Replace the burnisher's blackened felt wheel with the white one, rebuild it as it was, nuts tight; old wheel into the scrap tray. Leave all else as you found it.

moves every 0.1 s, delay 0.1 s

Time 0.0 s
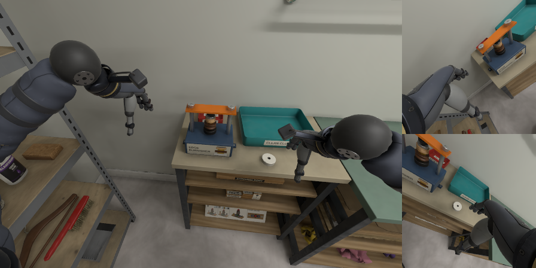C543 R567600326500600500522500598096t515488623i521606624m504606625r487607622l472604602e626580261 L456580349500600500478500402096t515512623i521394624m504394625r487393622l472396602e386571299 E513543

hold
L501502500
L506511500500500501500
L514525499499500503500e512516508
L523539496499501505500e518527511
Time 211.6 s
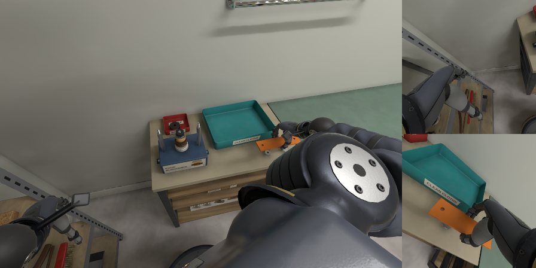C550 R583648364500600501476499597045t515516624i524576626m507576625r490540559l479540554e620567273 L416624277500600500568500427096t515512623i521394624m504394625r487393622l472396602e398613196 E457550

R462465497
R459468497r499501499l500501498
R457469498500501500500
R456471498
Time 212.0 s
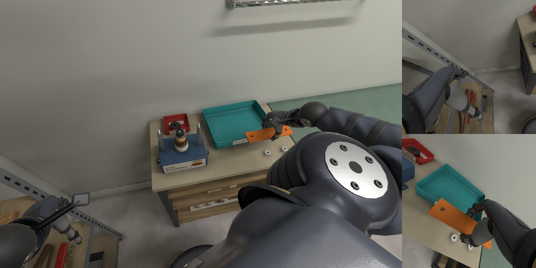C550 R568634362500600501476499597045t515516624i524576626m507576625r490541557l479541552e621565276 L416624277500600500568500427096t515512623i521394624m504394625r487393622l472396602e398613196 E457550

R455474498r500501499e496505529
R453476497e493505536
R453477497e490502542
R452478497
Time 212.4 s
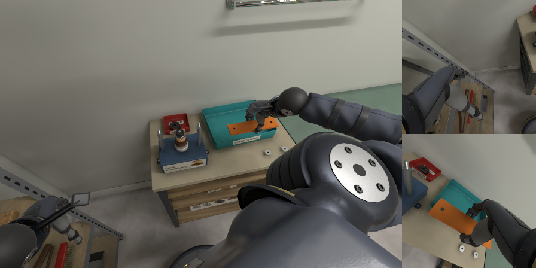C550 R548622361500600501477500597045t515516624i524576626m507576625r490542556l478541551e619567289 L416624277500600500568500427096t515512623i521394624m504394625r487393622l472396602e398613196 E457550

R451480497
R451482497
R450484497
R449485497
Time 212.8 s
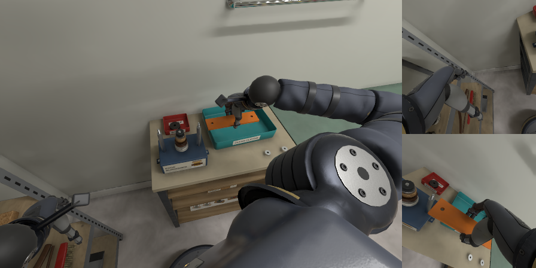C550 R527614360500600500477500597045t515516624i524576626m507576625r490542556l478541551e611563312 L416624277500600500568500427096t515512623i521394624m504394625r487393622l472396602e398613196 E457550

R449487497
R449489497
R448493496
R448498496e442476537
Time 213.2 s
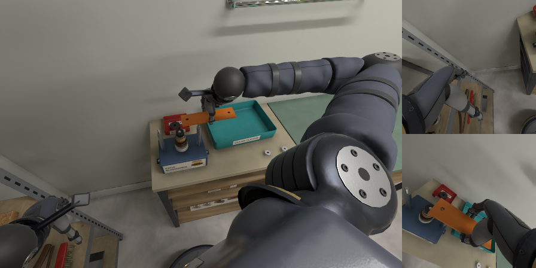C551 R502608358500600500477500597045t515516624i524576626m507576625r490542556l478541551e585551340 L416624277500600500568500427096t515512623i521394624m504394625r487393622l472396602e398613196 E457550

R450504496
R460512498
R472519498500500501500
R486518499
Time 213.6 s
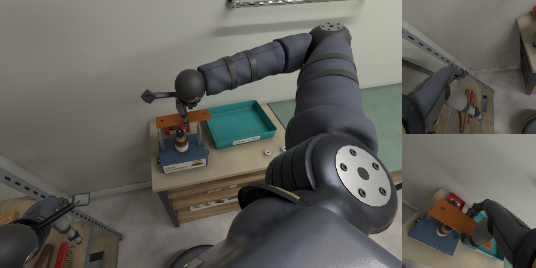C550 R484610357501600500477500597045t515516624i524576626m507576625r490542556l478541551e568546349 L416624277500600500568500427096t515512623i521394624m504394625r487393622l472396602e399613196 E457550

R497514499
R501507499
R501502499
hold
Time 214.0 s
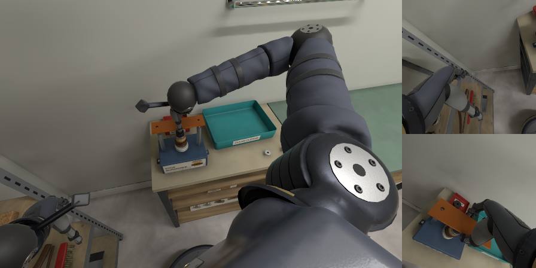C551 R480617357500600500477500597045t515516624i524576626m507576625r490542556l478541551e562548351 L416624277500600500568500427096t515512623i521394624m504394625r487393622l472396602e398613196 E457550

hold
hold
hold
R500500500
R500501501
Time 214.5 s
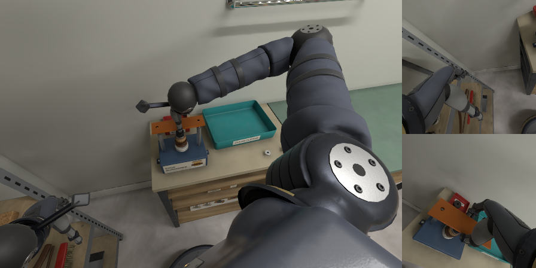C550 R480617357500600500477500597045t515516624i524576626m507576625r490542556l478541551e562548351 L416624277500600500568500427096t515512623i521394624m504394625r487393622l472396602e398613196 E457550

R500503501
R500506500
R500510499500501500500
R500512500
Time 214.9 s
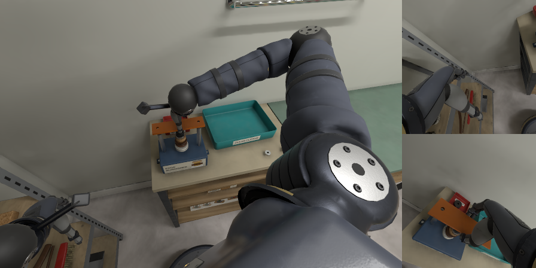C550 R480620357500600500478500598045t515516624i524576626m507576625r490542556l478541551e562549351 L416624277500600500568500427096t515512623i521394624m504394625r487393622l472396602e398613196 E457550

R500512500e495502501
R500510500
R500505500
hold
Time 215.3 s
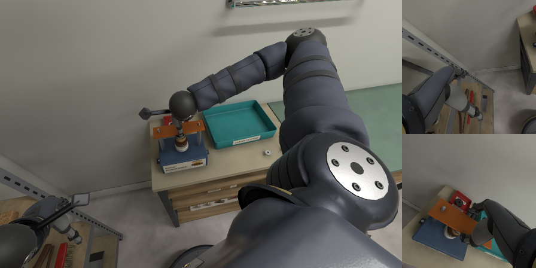C550 R480624357500600500478500598045t515516624i524576626m507576625r490542556l478541551e561549351 L416624277500600500568500427096t515512623i521394624m504394625r487393622l472396602e398613196 E457550

hold
R500500500t500509499i500496499m500495499
Rt499500500i500499500m500499500
Rt500498500i500502500m500502500
Rt500498500i500503500m500503500
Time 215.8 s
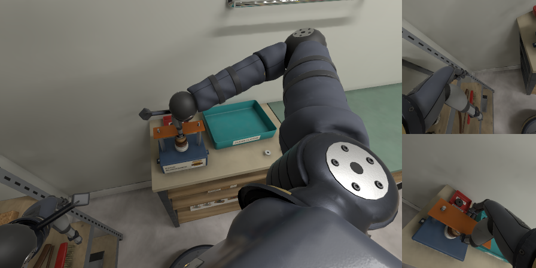C550 R480624357500600500478500598047t514515625i524577626m507577625r490542556l478541551e561550351 L416624277500600500568500427096t515512623i521394624m504394625r487393622l472396602e398613196 E457550

Rt500497500i500504500m500504500
Rt500493500i500508500m500507500r500499502l500499501
Ri500508500m500507500r500497503l501497503
Ri500505500r500499506l501498505
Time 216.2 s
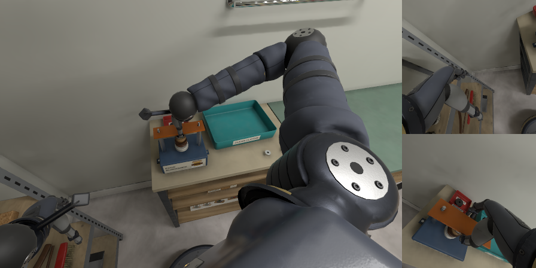C550 R480624357500600500478500598055t514511625i524581626m507581625r490542556l478541551e560550351 L416624277500600500568500427096t515512623i521394624m504394625r487393622l472396602e398613196 E457550

Rr500499504
Rr500500503
Rr500500502l500501503
Rr500500502
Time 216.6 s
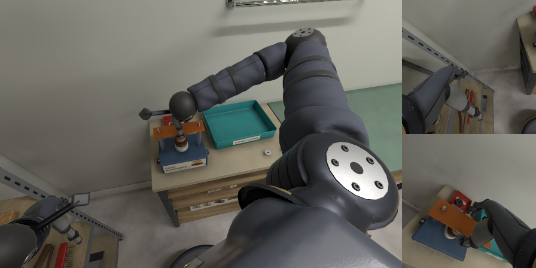C550 R480624357500600500478500598064t514507625i524586626m507586625r490540562l479539556e561550351 L416624277500600500568500427096t515512623i521394624m504394625r487393622l472396602e398613196 E457550

R500497500r500500502l500500503
R500493500r500500502
R500491499r500500502
R500492499
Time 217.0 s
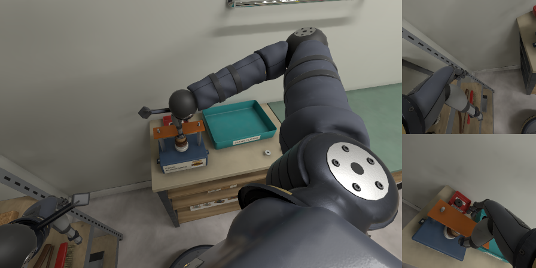C550 R480621357500600500478500598064t514507624i524586626m507586625r490540565l478539559e561549351 L416624277500600500568500427096t515512623i521394624m504394625r487393622l472396602e398613196 E457550

R500494500r500500501
hold
hold
hold
R502491500t501508500i500493500m500492500
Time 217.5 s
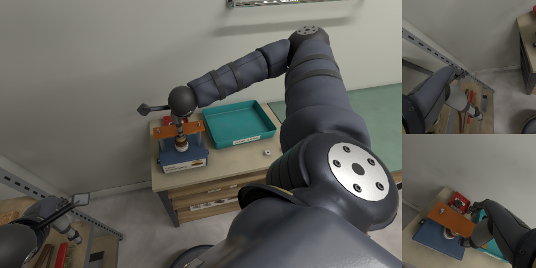C550 R480620357500600500478500598064t514507624i524586626m507586625r490540566l478539559e561548351 L416624277500600500568500427096t515512623i521394624m504394625r487393622l472396602e398613196 E457550

R505481500500499500500t501512500i500489500m500488500
R515476500500497500500i500489500m500488500
R527477500500494500500t500503500i500495500m500495500
R541488501500492500500t500503500i500496500m500497500
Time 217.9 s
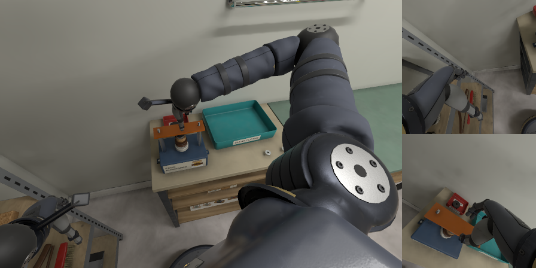C550 R483613357500600500476500597045t515517625i524577626m507576625r490540566l478539559e568547349 L416624277500600500568500427096t515512623i521394624m504394625r487393622l472396602e399613196 E457550

R550501502500489500500t499503500
R553512502500487500500t500512498i499492498m499493498r500500499
R552518502500486500500t500502500i500499500m499500500r500500501
R551522502500485499500i500501500m500501500e551526439
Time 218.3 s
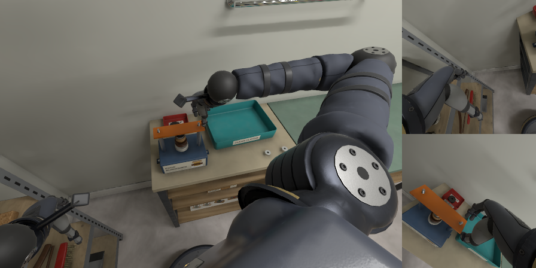C551 R503612358500600500461500592036t515521624i524572625m506572625r490540566l479539559e594555333 L416624277500600500568500427096t515512623i521394624m504394625r487393622l472396602e398613196 E457550

R550524502500484499500r500500501
R548526502500483500500
R548528502499483500500
R547529502500483500500e515497461
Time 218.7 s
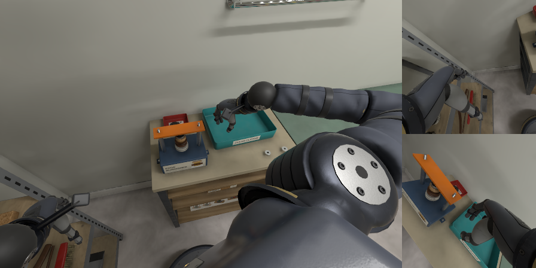C550 R528625359500600500438500578037t515521625i524573625m506573625r490540566l479539559e615563302 L416624277500600500568500427096t515512623i521394624m504394625r487393622l472396602e398613196 E457550

R546529502500483500500e511491471
R545530502500483500500e506488483
R544530503501484500500e503495489
R543531502501485500500e502508489
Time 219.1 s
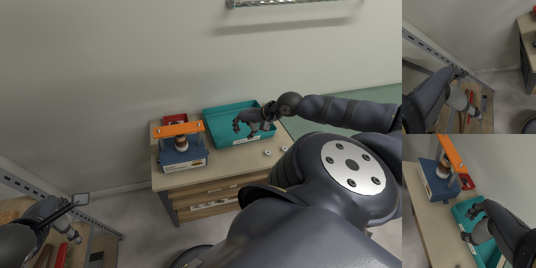C550 R548637360500600499420500561037t515521625i524573625m506573625r490540566l479539559e619560293 L416624277500600500568500427096t515512623i521394624m504394625r487393622l472396602e398613196 E457550

R543532501500486499500e501519489
R542534501500487500500
R541535501500488500500
R535533501501491500500
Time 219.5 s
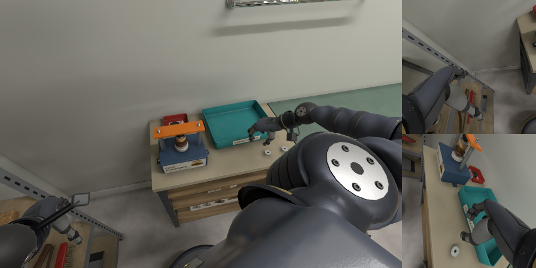C550 R567652361500600500410500544037t515521625i524573625m506573625r490540566l479539559e618570289 L416624277500600500568500427096t515512623i521394624m504394625r487393622l472396602e398613196 E457550

R529529501501495500500
R520522501
R511515501500499499500
R504508500
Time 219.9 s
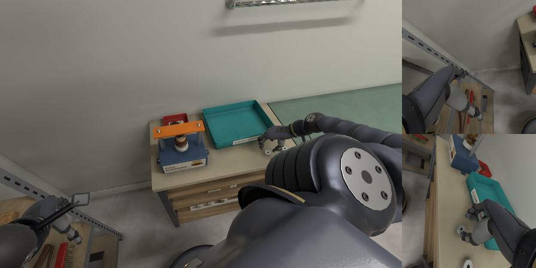C550 R578663361499600500408499538037t515521625i524573625m506573625r490540566l479539559e617576288 L416624277500600500568500427096t515512623i521394624m504394625r487393622l472396602e398613196 E457550

hold
hold
hold
hold
R500506500
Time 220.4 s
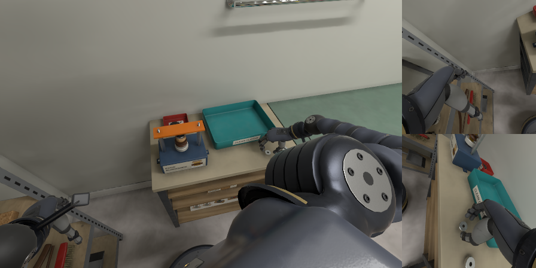C550 R579665361500600500407500538037t515521625i524573625m506573625r490540566l479539559e616577289 L416624277500600500568500427096t515512623i521394624m504394625r487393622l472396602e398613196 E457550

R500511500
R500511500
R501508500
R501504499
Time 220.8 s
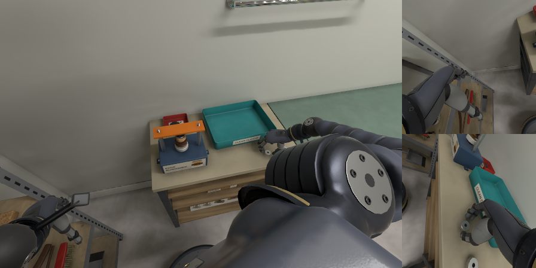C551 R579669361500600500407500538037t515521625i524573625m506573625r490540566l479539559e615580290 L416624277500600500568500427096t515512623i521394624m504394625r487393622l472396602e398613196 E457550

hold
hold
R500494500
R500489500
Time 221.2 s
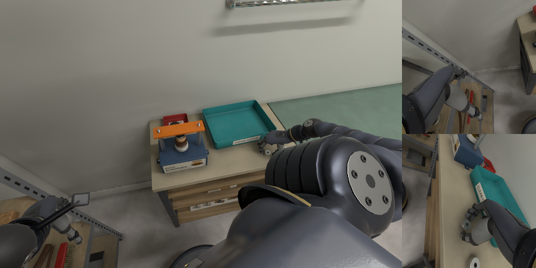C550 R579670361500600500407500538037t515521625i524573625m506573625r490540566l479539559e615580290 L416624277500600500568500427096t515512623i521394624m504394625r487393622l472396602e398613196 E457550

R500489500
R500491500
hold
hold
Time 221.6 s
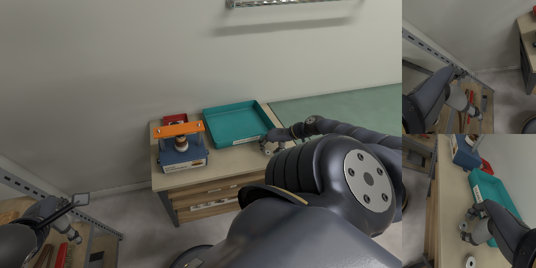C550 R579665361500600500407500538037t515521625i524573625m506573625r490540566l479539559e616577289 L416624277500600500568500427096t515512623i521394624m504394625r487393622l472396602e398613196 E457550

R500500500
hold
hold
R500505500
R500511499
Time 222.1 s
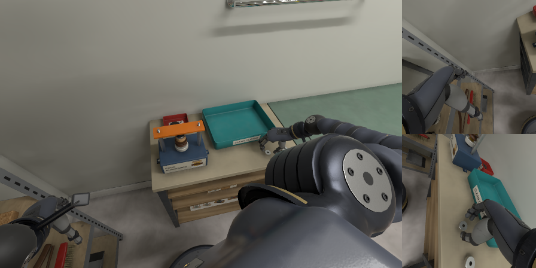C550 R579666361500600500407500538037t515521625i524573625m506573625r490540566l479539559e616578289 L416624277500600500568500427096t515512623i521394624m504394625r487393622l472396602e398613196 E457550

R500511500
R500508500
R500505499
hold
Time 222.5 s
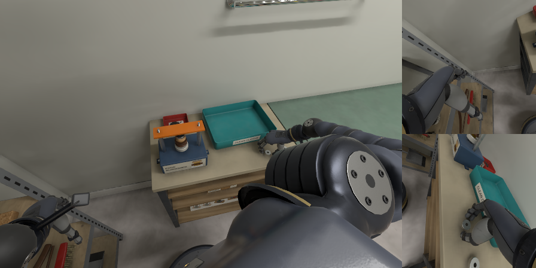C551 R579670361500600500407500538037t515521625i524573625m506573625r490540566l479539559e615580289 L416624277500600500568500427096t515512623i521394624m504394625r487393622l472396602e398613196 E457550

hold
hold
Rt500506500i500495500m500495500
hold
Rt500506500i500495500
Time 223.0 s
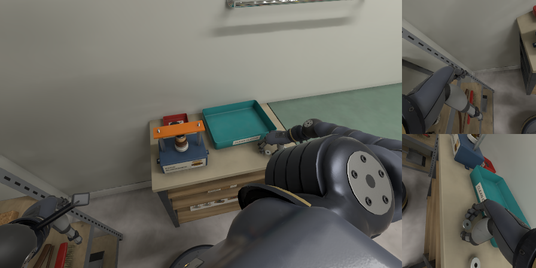C550 R579670361500600500407500538030t515524625i524569625m506569625r490540566l479539559e615580289 L416624277500600500568500427096t515512623i521394624m504394625r487393622l472396602e398613196 E457550

Rt500505500i500495500m500495500
Rt500505500i500495500m500495500
Rt500505500i500495500
Rt500504499i500498500m500499500r500500499
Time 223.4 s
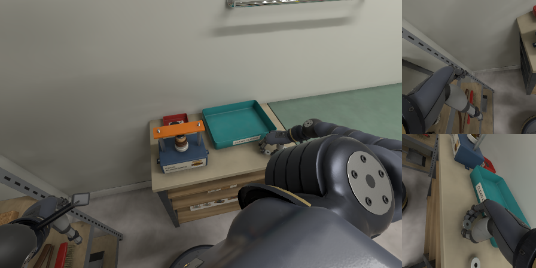C550 R579670361500600500407500538023t515527625i524565626m506565626r490540566l479539559e615580289 L416624277500600500568500427096t515512623i521394624m504394625r487393622l472396602e398613196 E457550

Rt501511496i499496498m500497498r500500498l500500499
Rt502517494i499493497m499494497r500500497l501500497
Rt502518494i499492497m499492496r500500497
R499494500t501516495i499491497r500500497
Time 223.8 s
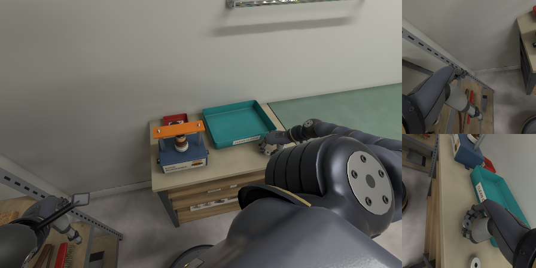C550 R579670361500600500407500538020t515530624i524566625m506565625r490540564l479539557e615580289 L416624277500600500568500427096t515512623i521394624m504394625r487393622l472396602e398613196 E457550

R499485500r500500497l501500498
R496473500m500493498r500500497l500500498
R489461499i498491498r500500497l500500498
R480455498r500500497l500500498
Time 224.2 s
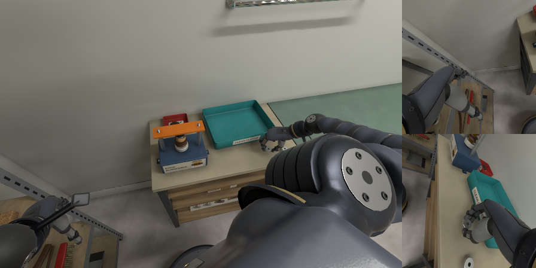C551 R577659361500600500407500538020t514530624i524565625m506565625r490540560l479539555e618573288 L416624277500600500568500427096t515512623i521394624m504394625r487393622l472396602e398613196 E457550

R471456498500501500500
R464459498r500501498l500501498
R460462497
R458465497500501500500
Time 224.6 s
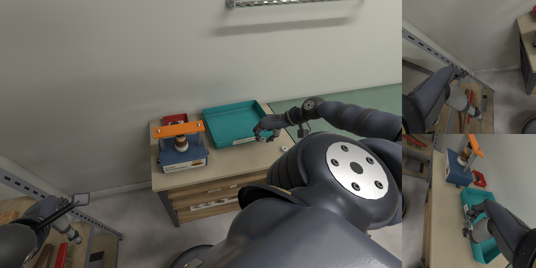C550 R562640360500600501408500538020t514530624i524565625m506565625r490540558l479540552e619562289 L416624277500600500568500427096t515512623i521394624m504394625r487393622l472396602e398613196 E457550

R456468497t503515496r499501499l500501499e498488513
R454470497500502501500
R453472497
R452474497r500501499l500501499
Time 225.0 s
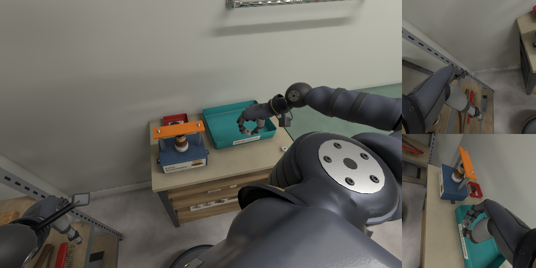C550 R544628359500600501408500540020t515530624i524565625m506565625r490541557l478541552e619558293 L416624277500600500568500427096t515512623i521394624m504394625r487393622l472396602e398613196 E457550

R451476497499502500500
R450477496
R450478496e482503536
R449480496500502501500
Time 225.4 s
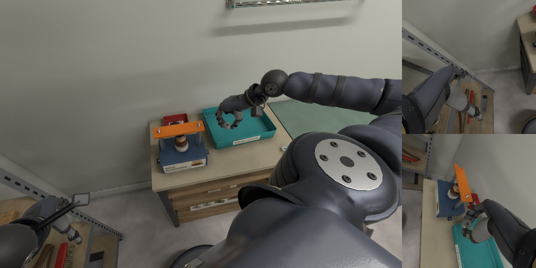C550 R523618357500600500409500542020t515530624i524565625m506565625r490542556l478542551e614555307 L416624277500600500568500427096t515512623i521394624m504394625r487393622l472396602e398613196 E457550

R448481497
R448483496
R447485496500501500500
R447487496500502500500
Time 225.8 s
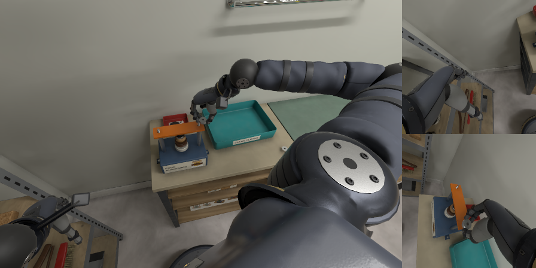C550 R500610355500600500410500543020t515530624i524565625m506565625r490542556l478542551e602556325 L416624277500600500568500427096t515512623i521394624m504394625r487393622l472396602e398613196 E457550

R446489496
R446493496
R446498496501501501500e447493530
R452506497
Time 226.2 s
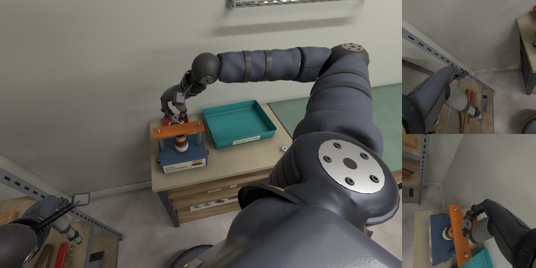C550 R473606353500600500411500545020t516530624i524565625m506565625r490542556l478542551e576553346 L416624277500600500568500427096t515512623i521394624m504394625r487393622l472396602e398613196 E457550

R462515497
R476520497
R490517499500500500500
R499511500t500515495i498491497r500501499
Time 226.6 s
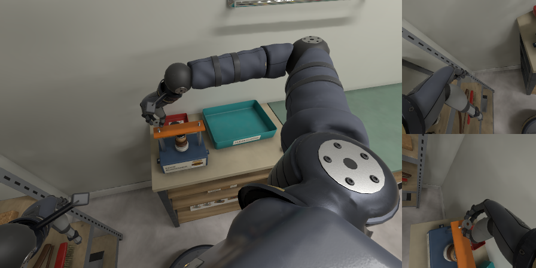C551 R462613352500600500411500545020t516530624i524565625m506565625r490542556l478542551e563554351 L416624277500600500568500427096t515512623i521394624m504394625r487393622l472396602e398613196 E457550

R501505500
hold
hold
hold
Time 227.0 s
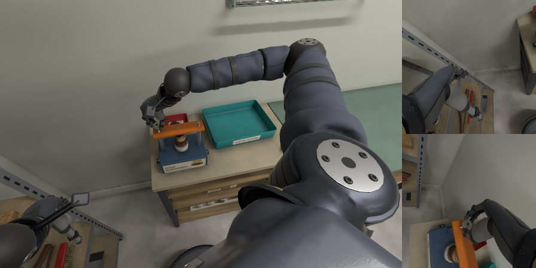C550 R461614352500600500411500545020t515530624i523564625m506565625r490543556l478542551e563555351 L416624277500600500568500427096t515512623i521394624m504394625r487393622l472396602e398613196 E457550

hold
R501500499
R501502498
R501504498
R500506499
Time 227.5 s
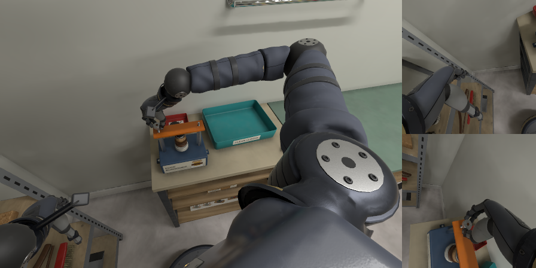C550 R462615352500600500411500545020t515530624i523564625m506565625r490543556l478542551e563555351 L416624277500600500568500427096t515512623i521394624m504394625r487393622l472396602e398613196 E457550

R500508500
R500508500
R500505500
hold
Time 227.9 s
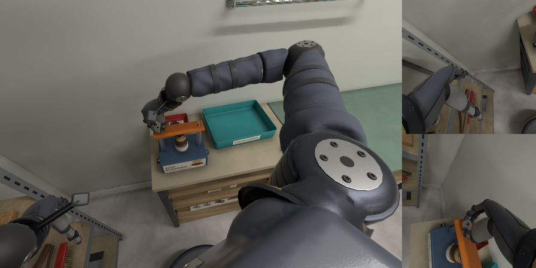C550 R462618352500600500411500545020t514530624i523564625m506565625r490543556l478542551e563556351 L416624277500600500568500427096t515512623i521394624m504394625r487393622l472396602e398613196 E457550

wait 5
R500498499
hold
hold
Rt501512497i499494498m501494497
Rt500504499i500498499m500498499
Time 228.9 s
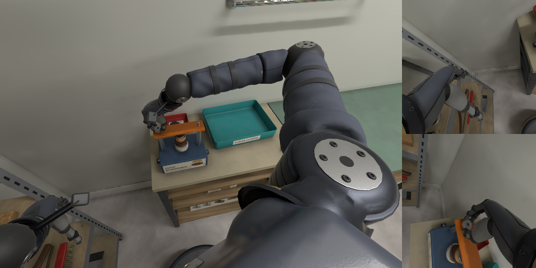C551 R462619352500600500411500545020t514530624i523564625m506565625r490543556l478542551e563556351 L416624277500600500568500427096t515512623i521394624m504394625r487393622l472396602e398613196 E457550

Rt500499500i500501500m500501500
Rt500498500i500502500m499502500
Rt500497500i500503500m500503500
Rt500496500i500504500m500504500
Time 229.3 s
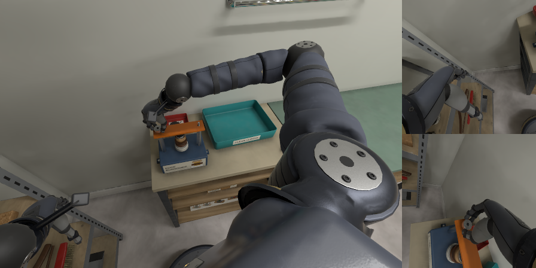C550 R462618352500600500411500545025t514527624i523567625m505568625r490543556l478542551e563556351 L416624277500600500568500427096t515512623i521394624m504394625r487393622l472396602e398613196 E457550

Rt501495500i500505500m501505500r500499504l500498504
Rm501503500l500499503
Rt501497500r500498507l501498506
Rr500499504
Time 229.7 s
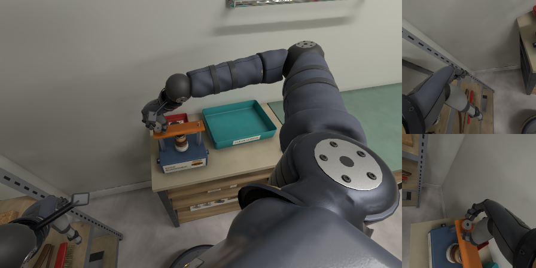C550 R462618352500600500411500545034t515523624i523571625m506572625r490541560l478540554e563556351 L416624277500600500568500427096t515512623i521394624m504394625r487393622l472396602e398613196 E457550

R500500504l500500503
R497500521r500500502l500500502
R492500531r500500502l500500502
R480500499r500500502l501499502
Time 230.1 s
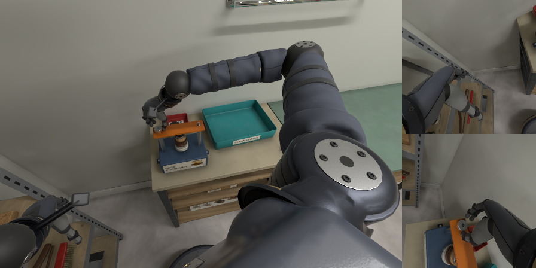C550 R460618359500600500411500545035t515522624i523571625m506572625r490541564l478540558e561556351 L416624277500600500568500427096t515512623i521394624m504394625r487393622l472396602e398613196 E457550

R475500459r500500502e473499507
R499500449
R526500460t521506503
R538500507 L498500496
